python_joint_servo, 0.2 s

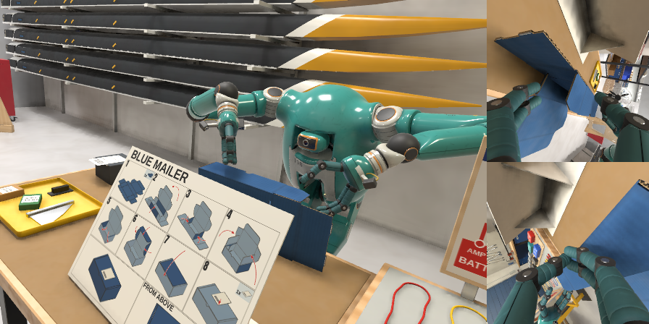R joints 89 55 -43 108 -111 65 28, 597 -22 211, 49 56 -67, -53 -41 -74, 0, tips 0 -4 143, 12 3 146, -12 4 145. L joints 73 97 -52 120 -76 26 -12, 544 213 172, 53 -62 -58, 38 -44 81, 82, tips 0 50 145, 12 -49 147, -12 -49 147. Torso joints 400. Base. Camera 1250 510 465, -77 -57 -29, -62 78 10
right.servo_j([1.553, 0.954, -0.754, 1.882, -1.939, 1.128, 0.496])
right.gripper.move(0.000)
right.move_thumb(0.000, -0.004, 0.143)
right.move_index(0.012, 0.003, 0.146)
right.move_middle(-0.012, 0.004, 0.145)
left.servo_j([1.269, 1.691, -0.904, 2.091, -1.319, 0.462, -0.217])
left.gripper.move(0.082)
left.move_thumb(0.000, 0.050, 0.145)
left.move_index(0.012, -0.049, 0.147)
left.move_middle(-0.012, -0.049, 0.147)
torso.move(0.400)
base.move(0.000, 0.000, 0.000)

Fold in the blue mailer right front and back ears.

right.servo_j([1.568, 0.921, -0.766, 1.839, -1.955, 1.123, 0.492])
right.move_thumb(0.000, -0.005, 0.143)
right.move_middle(-0.012, 0.006, 0.146)
left.servo_j([1.269, 1.691, -0.904, 2.093, -1.321, 0.462, -0.214])
left.move_index(0.012, -0.050, 0.147)
